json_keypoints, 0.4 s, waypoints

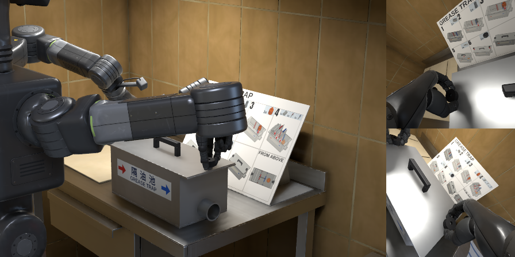R 448 -196 170, 0 -1 -100, 91 41 -1, 23, tips 14 29 124, 24 67 125, 6 67 125, -10 40 63, -21 39 57. L 454 141 171, 0 1 -100, -91 -40 0, 25, tips 16 -28 124, 24 -67 125, 6 -67 125, -10 -40 64, -22 -39 58. Base. Camera -601 -1309 723, 64 71 -29, 75 -66 1
{"right": {"points": [448.6, -195.1, 290.2, 428.5, -204.7, 170.4, 467.9, -187.0, 170.1], "thumb": [14.1, 29.3, 123.8], "index": [24.1, 67.4, 125.4], "middle": [5.9, 67.4, 124.9], "ring": [-9.6, 40.0, 63.2], "little": [-20.7, 39.0, 57.0]}, "left": {"points": [454.4, 139.9, 291.1, 433.6, 131.6, 171.1, 474.4, 149.5, 171.0], "thumb": [15.9, -27.7, 124.1], "index": [24.0, -67.4, 125.5], "middle": [6.1, -67.1, 124.8], "ring": [-9.7, -40.3, 64.4], "little": [-21.6, -39.5, 58.1]}, "base": [0.0, 0.0, 0.000]}

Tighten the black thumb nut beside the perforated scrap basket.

{"right": {"points": [451.3, -194.5, 291.4, 437.2, -190.0, 171.5, 463.0, -199.1, 171.3], "thumb": [18.1, 54.1, 114.9], "index": [22.1, 51.5, 120.5], "middle": [6.0, 53.6, 120.1], "ring": [-9.5, 39.9, 58.5], "little": [-19.8, 39.1, 54.2]}, "left": {"points": [454.1, 142.6, 290.9, 440.9, 146.8, 170.9, 467.0, 137.4, 170.9], "thumb": [16.5, -53.4, 114.9], "index": [22.0, -54.0, 121.5], "middle": [6.1, -54.6, 120.3], "ring": [-9.7, -40.3, 60.4], "little": [-20.7, -40.5, 54.6]}, "base": [0.0, 0.1, 0.000]}
